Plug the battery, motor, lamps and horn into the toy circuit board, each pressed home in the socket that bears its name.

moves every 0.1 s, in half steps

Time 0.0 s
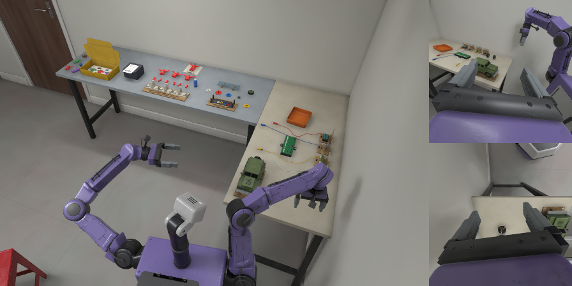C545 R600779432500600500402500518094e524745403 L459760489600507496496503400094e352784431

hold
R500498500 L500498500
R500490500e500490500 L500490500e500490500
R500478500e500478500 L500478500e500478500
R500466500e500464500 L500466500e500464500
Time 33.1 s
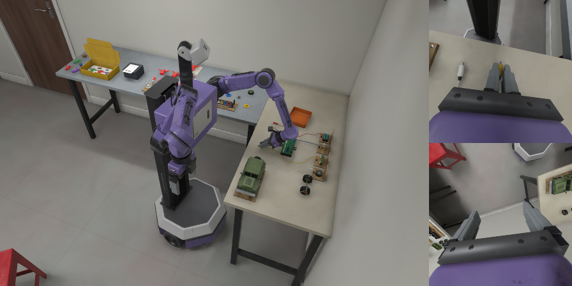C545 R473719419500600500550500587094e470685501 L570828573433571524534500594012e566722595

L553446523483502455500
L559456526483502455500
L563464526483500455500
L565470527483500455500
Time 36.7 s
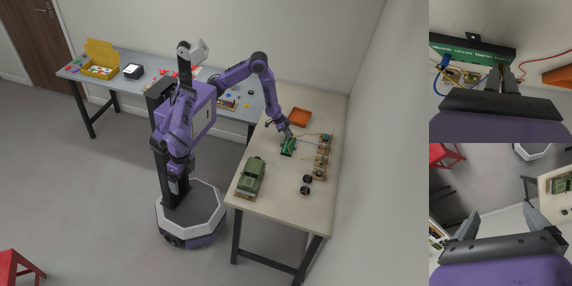C545 R472719419500600500550500587094e470685501 L618827591558579478536499593012e557706601

hold
hold
hold
hold
L500508500
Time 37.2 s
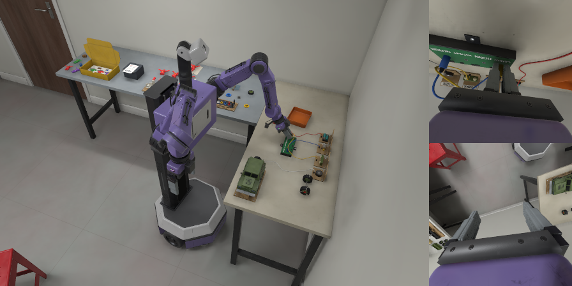C545 R472719419500600500550500587094e470685501 L618828591558578478536500593012e558707601

L498500500
L498498500
hold
hold
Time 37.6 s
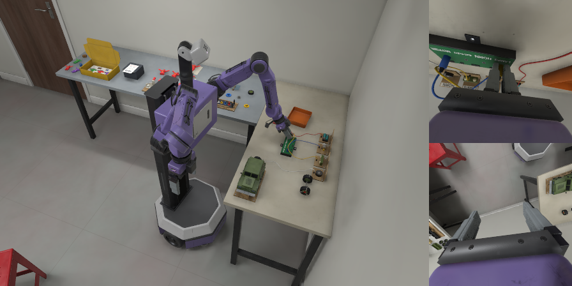C545 R473719419500600500550500587094e470685501 L618828591556580479536500593012e557706602

hold
L500498500500500500516
hold
L500498500
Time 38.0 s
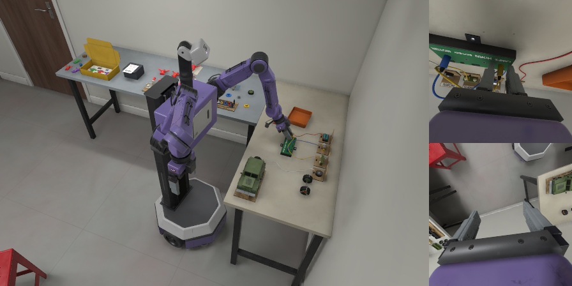C545 R473719419500600500550500587094e470685501 L618828591557580479536500593028e558706602

hold
L496496502503502506500
L488488505512502515500
L479478510521504526500
L467470515528504533500
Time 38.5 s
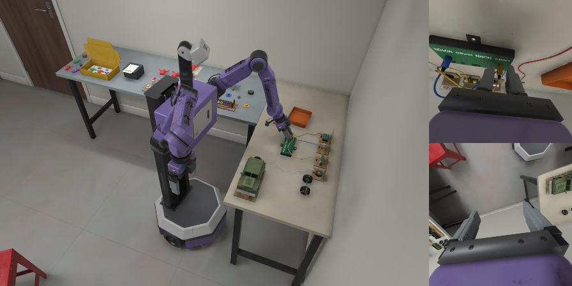C545 R473719419500600500550500587094e470685501 L617827591553583480537499593028e556703603

L464466520530504537503
L462468526530504539500
L465472532530504541500
L468478540530502541500
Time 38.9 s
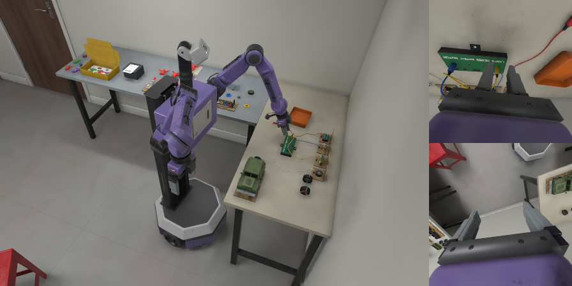C545 R473719419500600500550500587094e470685501 L611822595532595496540490591031e551698609

L470482543528502541500
L475488547528502541500e513514531
L481492548527502543500
L485496550527502543500
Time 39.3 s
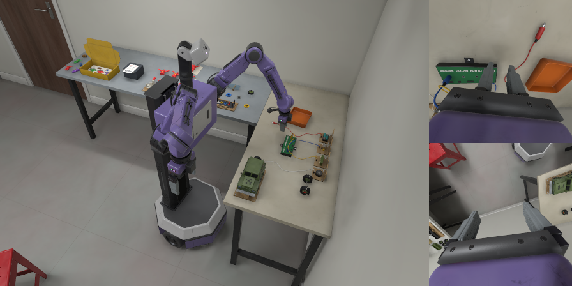C545 R473719419500600500550500587094e470685501 L606819602510599511544486589031e552699615

L487498552525500544500
L489502551523500544500
L491502551523500544500
L493504551521502544500
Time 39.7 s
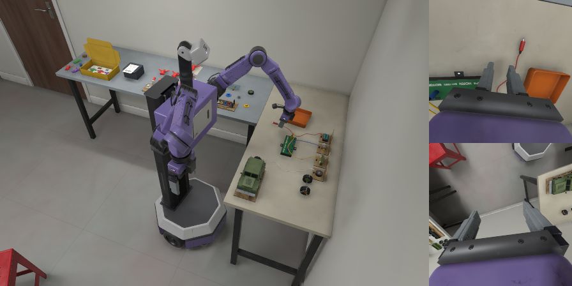C545 R473719419500600500550500587094e470685501 L605819609488597523547485587031e558705615

L495506551521502544500
L497510551519502544500
L499512550517502545500
L499514550517504545500
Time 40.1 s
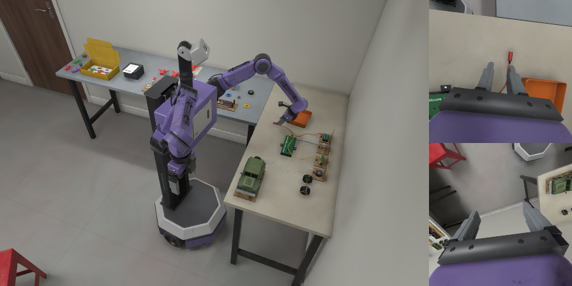C545 R473719419500600500550500587094e470685501 L604820618465588533551488585031e565716613

L501514546515504547500
L502516542515504547500
L503516532515504545500
L502516522512504541500
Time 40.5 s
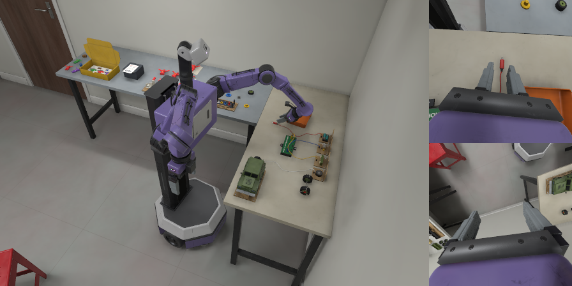C545 R473719419500600500550500587094e470685501 L605823626443571542555496583031e571731610

L501512512509504531500
L500506504506504519500
hold
hold
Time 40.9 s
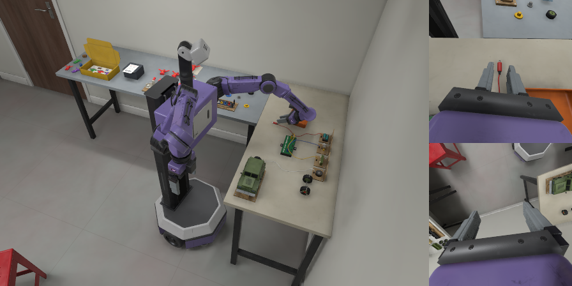C545 R473719419500600500550500587094e470685501 L605824627434560546557501582031e573742607

hold
hold
L489514511
L478528520500502498500
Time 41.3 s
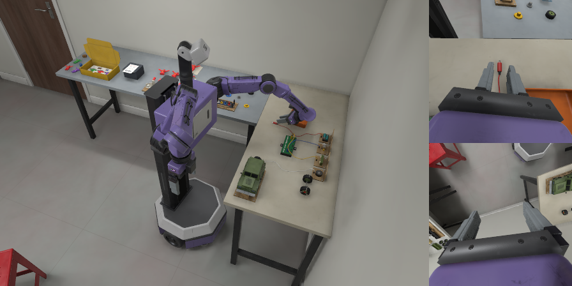C545 R473719419500600500550500587094e470685501 L604825628434560546558500582031e573742607

L470540525
L474544523500504498500
L483538514
L491530507500504500500
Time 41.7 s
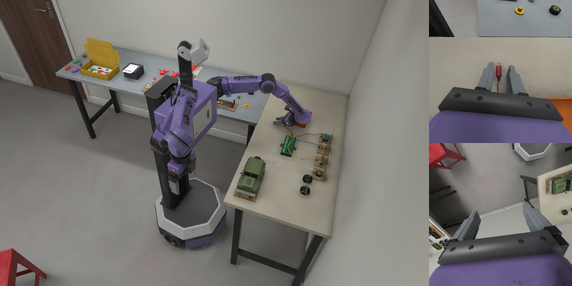C545 R473719419500600500550500587094e470685501 L600832631436560547559500581031e574742609

L496518502
hold
L500502500
hold
L500500500500500500469
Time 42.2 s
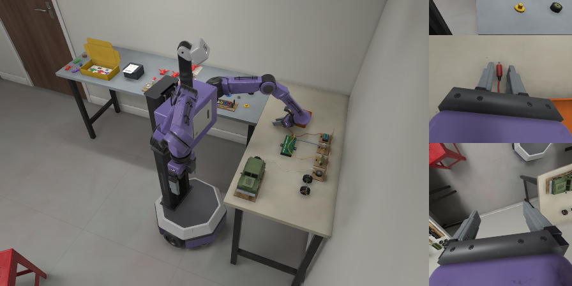C545 R473719419500600500550500587094e470685501 L600833631436560548560500580031e574743608

hold
hold
hold
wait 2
L500482496495498488500
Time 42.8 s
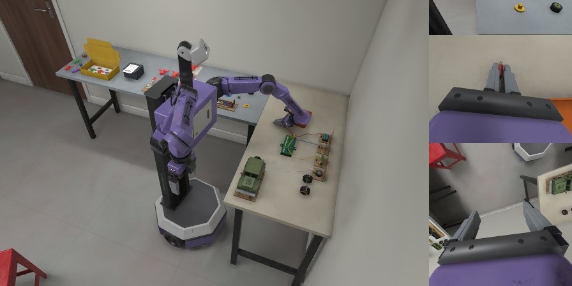C545 R473719419500600500550500587094e470685501 L600833631436560548560500580012e574743608

L501464490488496477500e485418532
L503444476482494466500
L504436459478494462500
L506440445478494460500
